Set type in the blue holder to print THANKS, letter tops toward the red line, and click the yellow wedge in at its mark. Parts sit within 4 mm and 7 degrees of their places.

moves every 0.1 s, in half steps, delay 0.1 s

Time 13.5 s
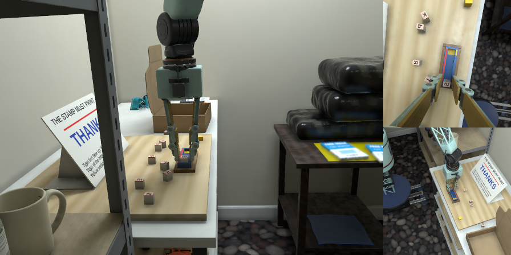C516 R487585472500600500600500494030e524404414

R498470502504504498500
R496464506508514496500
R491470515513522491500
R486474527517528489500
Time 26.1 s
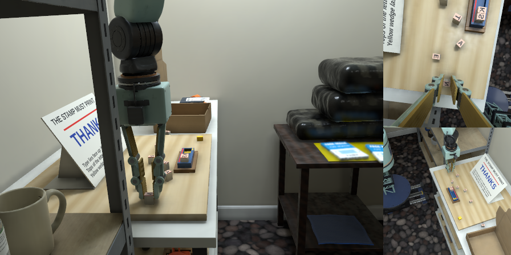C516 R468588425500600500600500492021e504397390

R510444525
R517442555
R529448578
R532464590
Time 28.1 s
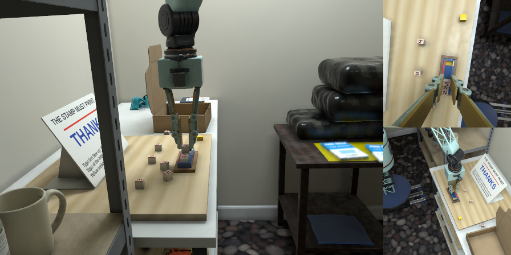C516 R488579481500600501600500492021e527404416

R498522496
R500522496
R500516496
R500512496
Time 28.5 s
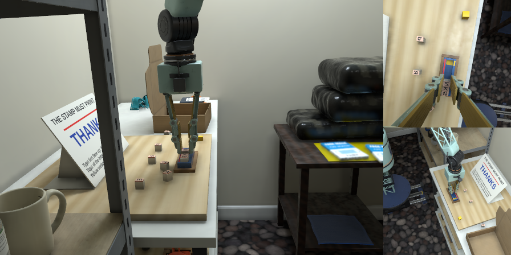C516 R488583480500600500600500494021e526406417

R500506496
hold
hold
hold
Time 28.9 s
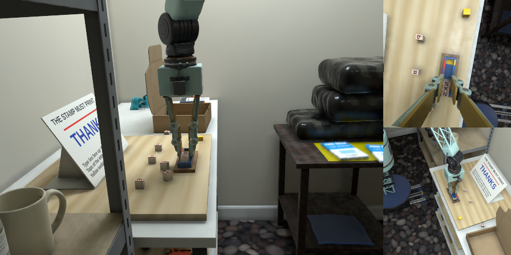C516 R488584480500600501600500494021e526407417

R500502500500500500510
R500502500500500500509
hold
hold
hold
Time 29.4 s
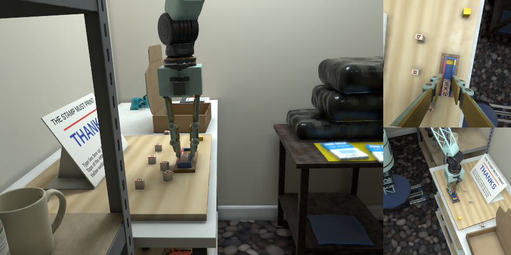C516 R488585480500600501600500494030e525407417

hold
R500484500500496500500
R500470498500492500500
R497468490500480500500
R493478480500468500500
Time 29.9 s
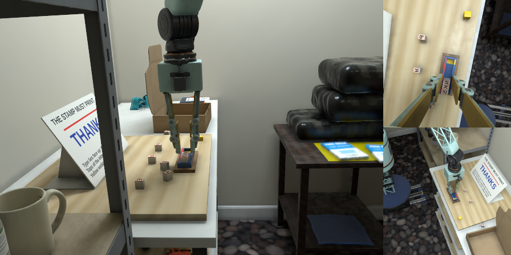C516 R488581479500600501600500499030e526405416

R488486467498462500500
R483486455498460500500
R481490449500460500500
R478494441500460500500
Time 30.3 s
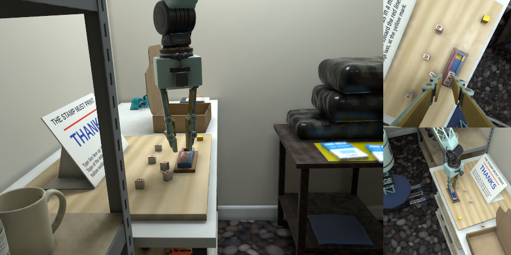C516 R485577472500600501596500527030e525400411

R478498439498462500500
R478500441498462498500
R481502445498462498500
R483506449498460500500
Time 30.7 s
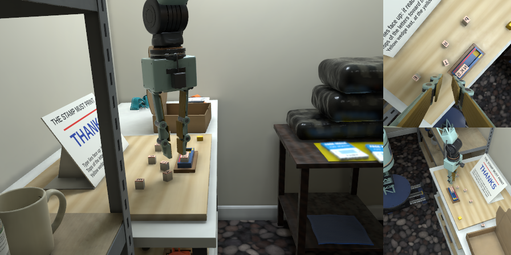C516 R480577459500600501585499553030e521396405

R488510461498460500500
R490514471498464500500
R493520484498474500500
R498522494498484500500
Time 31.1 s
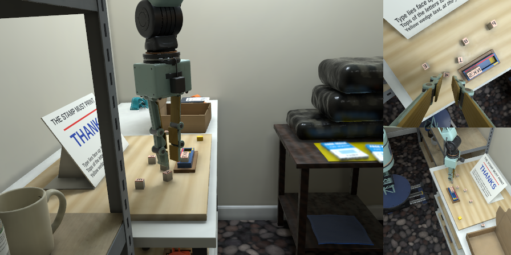C516 R478579451500600501567499574030e518395401

R500514500498492500500
hold
hold
R500500500
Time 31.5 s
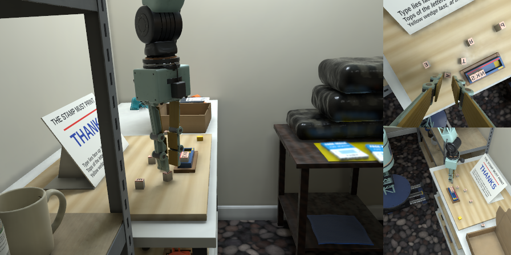C516 R478582451500600500563500578030e517397402

hold
R500510500
R500524502
R500534502
R500528500
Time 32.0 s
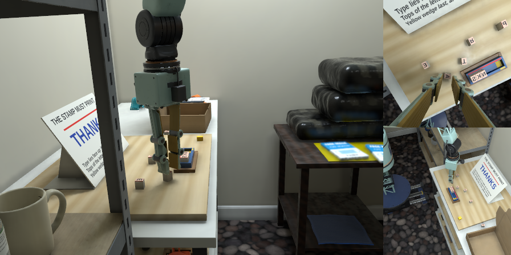C516 R478585451500600500563500577030e516399403

R500516500
R500508500
hold
hold
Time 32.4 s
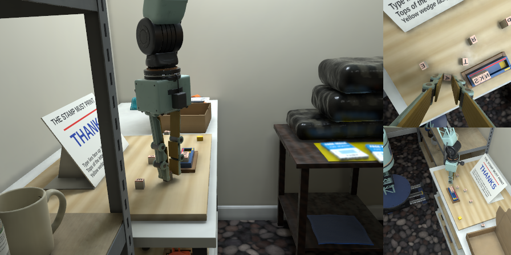C516 R478588451500600500563500577030e515402405

hold
R500500500500500500470
hold
hold
hold
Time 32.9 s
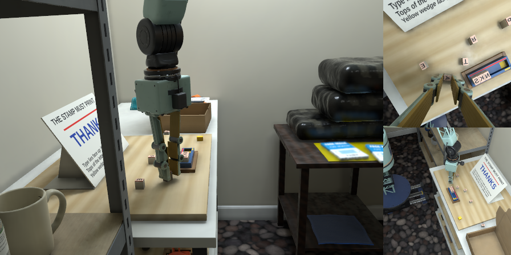C516 R478588451500600500563500577021e515402405

hold
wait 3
R500484500500496500500
R500470500500492500500
R500466502500480500500
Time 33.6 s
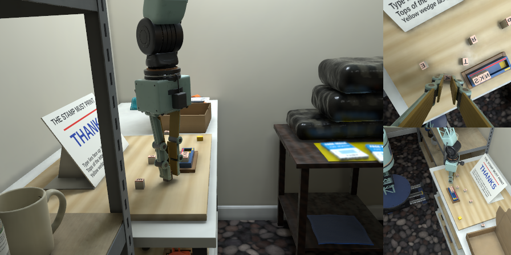C516 R478588451500600500562500578021e515401405

R500476504500468500500
R502482508498462500500
R505482512500462500500
R505484516500464500500
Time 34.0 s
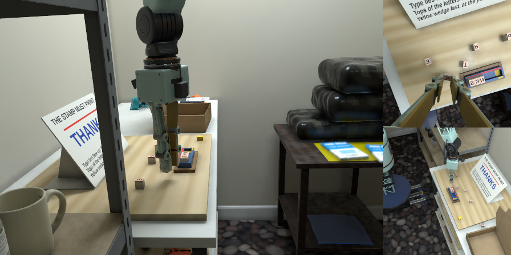C516 R478582452500600500545500589021e517397403

R505484518500464500500
R505486520500462500500
R507488522500462500500
R507490524500462500500
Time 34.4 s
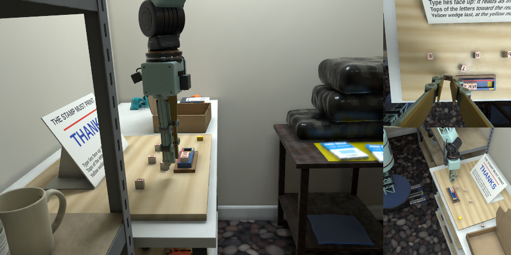C516 R479578456500600500519500598021e520396403

R508490526502462500500
R508490528502462500500
R510492529502462500500
R510494529500462498500
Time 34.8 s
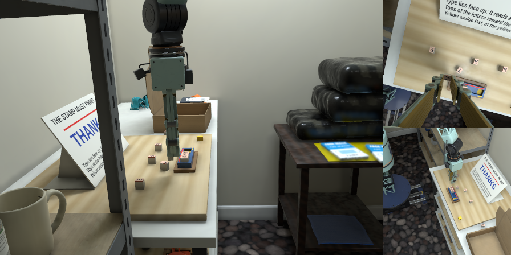C516 R480576461500600500491500600021e522396405

R510494529500464500500
R510494531502464500500
R510496531502462500500
R508498532502462500500
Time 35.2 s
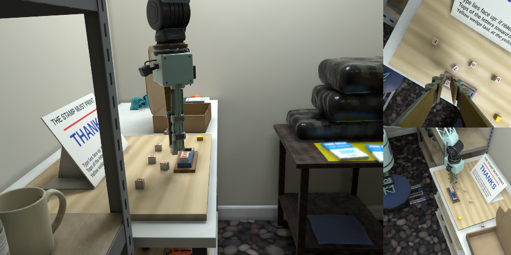C516 R483575467500600500464500593021e524397408

R510498531502462500500
R510498529502462500500
R510500527502462500500
R508502528500464500500
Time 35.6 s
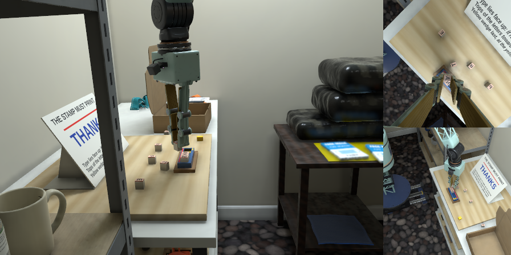C516 R485574474500600500439500579021e526399411

R508502526500464500500
R508504526502462500500
R507502524502462500500
R507504520502462500500
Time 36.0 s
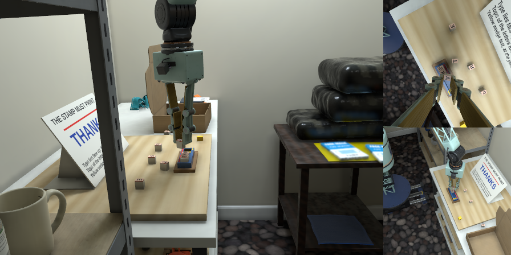C516 R486575480500600500419500559021e527401414

R507504518500462500500
R505506516500462500500
R503506514500462500500
R503508510502462500500
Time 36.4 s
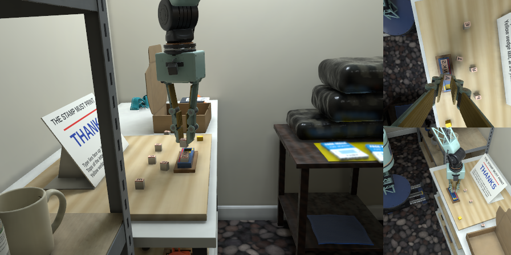C516 R488575484500600500406500534021e528403416

R502508506502464500500
R502514504502476500500
R500518502500486500500
R500514500
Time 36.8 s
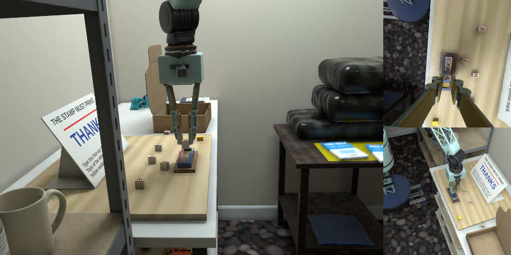C516 R488577485500600501401500510021e528405417

hold
hold
hold
R500508496
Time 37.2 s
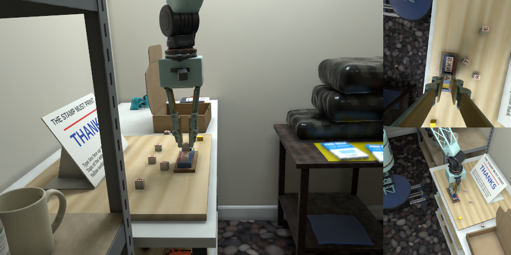C516 R488579485500600501400500508021e528406418

R502514494500498500500
R502520494
R500520496
R498518496
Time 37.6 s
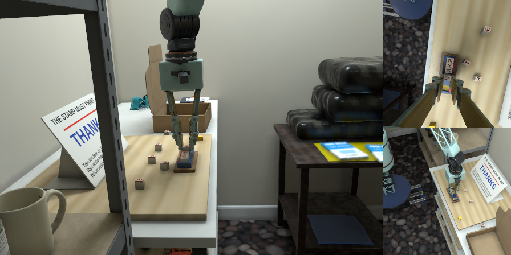C516 R488582484500600500400500507021e527407418

R500514496
R500508496
hold
R500502500
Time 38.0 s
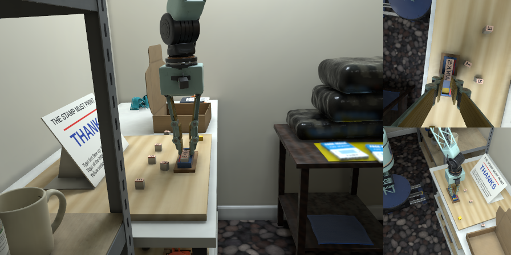C516 R488584483500600501400500507021e526408419

hold
R500502500500500500510
R500502500500500500509
hold
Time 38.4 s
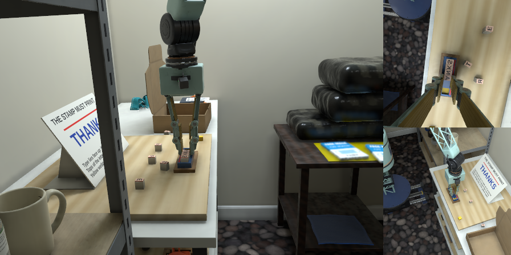C516 R488584483500600500400500507021e526408419

hold
hold
hold
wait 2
R500484500502500500500
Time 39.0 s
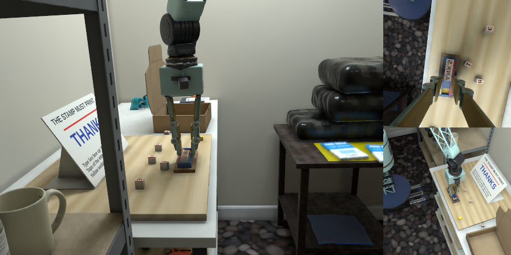C516 R488585483500600500400500507030e526409419

R500470504506502500500
R497462516518504501500
R492470533528504504500
R484474557532506506500
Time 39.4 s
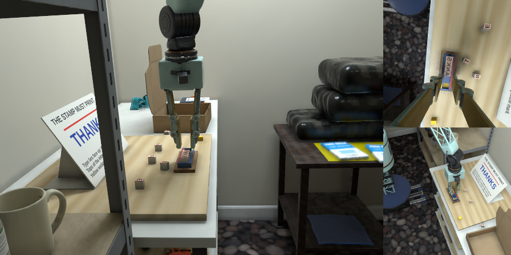C516 R488579486499600509400498508030e527404416

R477478584533508508500
R474484600529508508500
R474488604525508508500
R475492606520508507500
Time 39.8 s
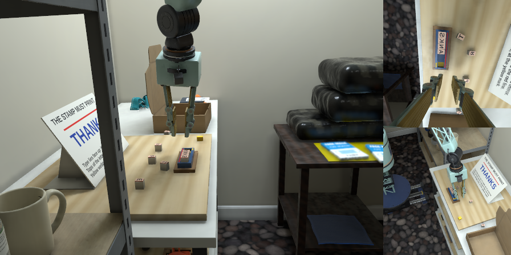C516 R483575503495596529401491513030e527402414

R475498608520508505500
R475500608520508503500
R475502606520508501500
R475504608520510499500
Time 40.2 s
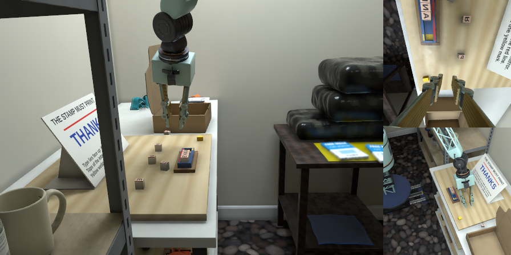C516 R478574525494592539402486517030e525411420

R473508608520512495500
R473512606522514493500
R472516604525514488500
R474518594527518484500
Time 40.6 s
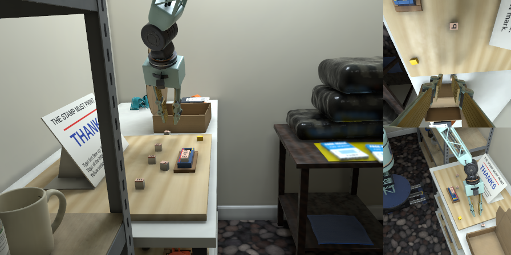C516 R472576546502587549404488524030e520425427

R475522580529520480500
R480526557529522476500
R486526535529520476500
R491526517523514483500
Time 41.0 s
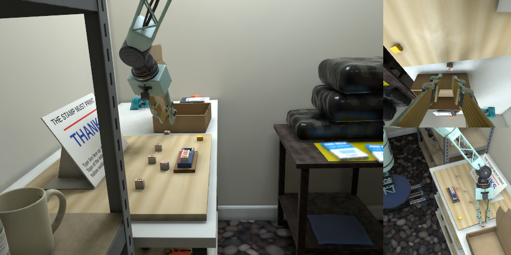C516 R467581560521578559407497536030e508447430

R496524506517508489500
R500516502
hold
hold
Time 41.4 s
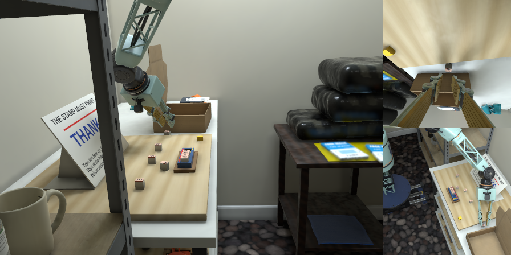C516 R466585562529571564409500541030e501458430

hold
hold
hold
R502512500
R502522502
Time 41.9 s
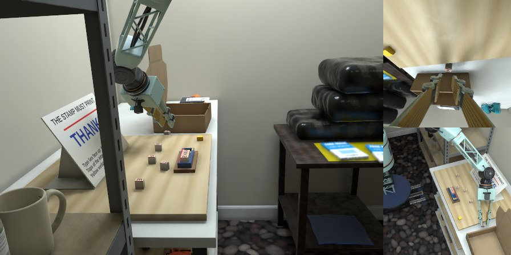C516 R466585562529571565409500541030e501458429

R502528502
R500524502
R500518500
R500514500
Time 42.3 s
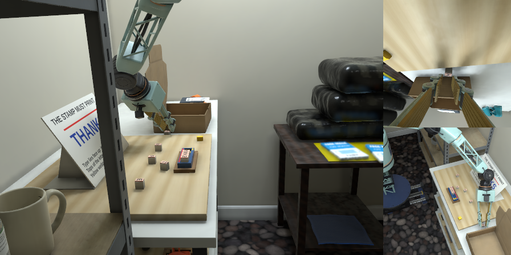C516 R467590562529571565409500541030e500462430

hold
R500502500
hold
R500500500500500500470
R500500500
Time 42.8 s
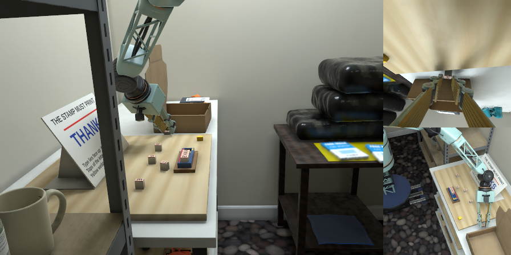C516 R466592562529571565409500541030e500463431

hold
hold
hold
hold
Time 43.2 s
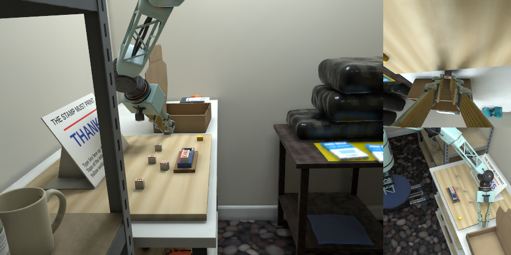C516 R466592562529571565409500541021e500463431

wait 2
R500484500
R502462496500498500500
R507438478498492500500
R513428457498488500500
R522434433498488500500
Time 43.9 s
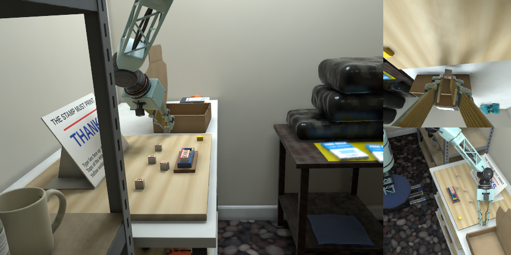C516 R467585560527570566408499538021e501455429

R525448416496490498500
R528464406496492498500
R530472402496494498500
R532480402496496498500
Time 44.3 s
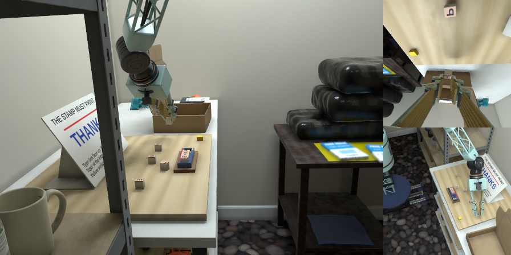C516 R471574544519570569404498528021e506430420

R530484400496496496500
R530488400496494496500
R530494400496494496500
R532500400496494498500
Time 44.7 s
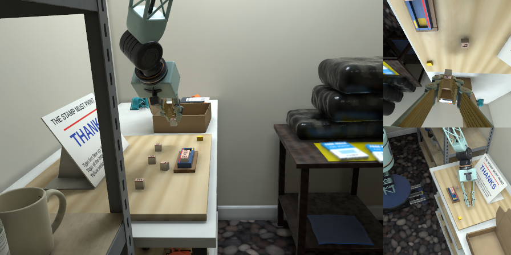C516 R477570523515570570402499522021e508414411

R532504400496494498500
R532508400498494498500
R530514402498492498500
R527524414498490498500
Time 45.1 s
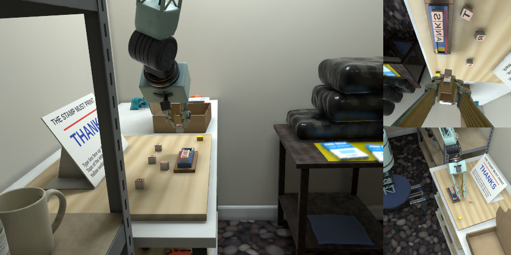C516 R484570501510570571401498516021e509404403

R524532432496490496500
R514536461496492498500
R505534486498496498500
R502522498
